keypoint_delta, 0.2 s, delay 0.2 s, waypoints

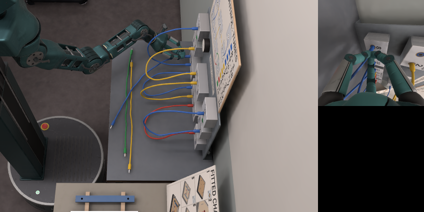R 195 1522 1037, 89 36 -28, 15 -81 -56, 0, tips 0 -8 153, 3 2 153, -7 4 153. Base. Camera 2428, 5 89 45, 100 -6 0

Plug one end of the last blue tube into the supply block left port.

R498501498499506503501498497t500493498i509505498m495503497 B500500500
